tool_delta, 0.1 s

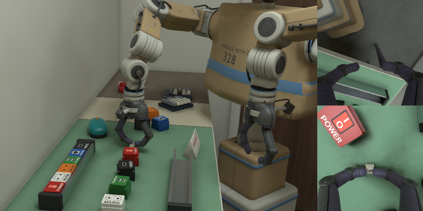R -60 489 1065, 0 100 0, -88 0 48, 10, tips 0 -14 130, 0 12 131. L 243 408 837, 0 100 0, 33 0 -94, 39, tips 0 29 130, 0 -27 131. Base. Camera 1355, 1 32 95, 100 -4 0

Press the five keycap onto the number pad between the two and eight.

R475502461500500492490t500505497i500493496 L500500500500500500499t500500500i500500500
